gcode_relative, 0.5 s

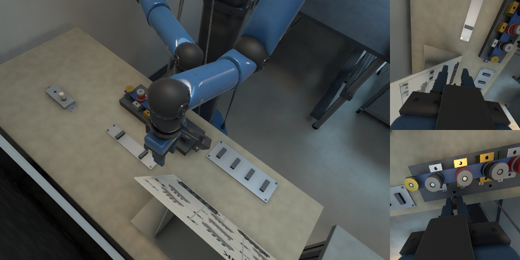R 283 23 892, 0 0 -100, -25 -97 0, 14. L 520 80 1001, 0 0 -100, -99 16 0, 34. Base. Camera 787 203 1588, -53 -12 -84, -41 90 13

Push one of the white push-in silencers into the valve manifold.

T1 G91 G1 X0.1 Y-0.5 Z-7.6 A0.0 B0.0 C0.0 S7.7
